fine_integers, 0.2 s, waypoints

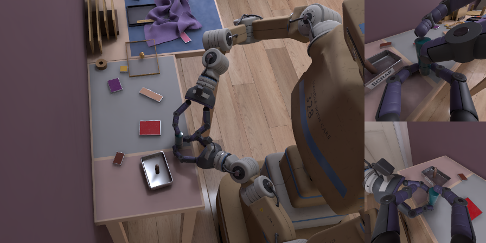R 440 -105 91, 49 75 -45, 84 -54 0, 35, tips 0 -26 146, 0 26 147. L 456 -110 17, 69 -64 -34, -68 -73 0, 20, tips 0 18 145, 0 -19 146. Base. Camera 565 471 1103, -10 -52 -85, -99 15 3
43988,-10512,9051,-20395,-11091,-12522,3461,0,-2559,14596,0,2562,14667,45607,-10998,1729,21199,-8335,14834,2012,0,1796,14544,0,-1877,14626,0,0,0

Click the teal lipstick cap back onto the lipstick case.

43584,-10459,7818,-20379,-11087,-12515,3413,0,-2562,14597,0,2523,14659,45616,-11012,1665,21208,-8335,14821,523,0,911,14146,0,-298,14018,12,-4,1
